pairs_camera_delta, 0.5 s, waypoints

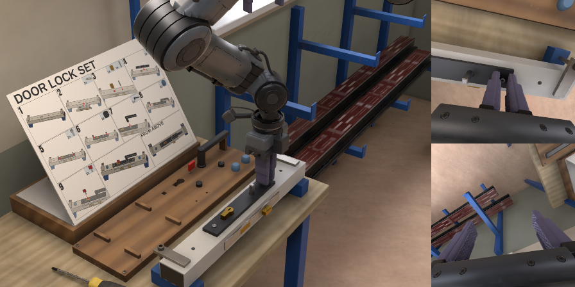R 126 -366 1556, 0 86 52, -83 29 -47, 94. L 109 72 1311, 1 86 52, 59 -42 69, 14. Base. Camera 1719, 0 -86 -52

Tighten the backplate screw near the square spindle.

L: position x=+0 y=+0 z=+0 rotation rx=-0.1 ry=-51.4 rz=-30.7 | base forward=+0 left=+0 turn_left=+0.0
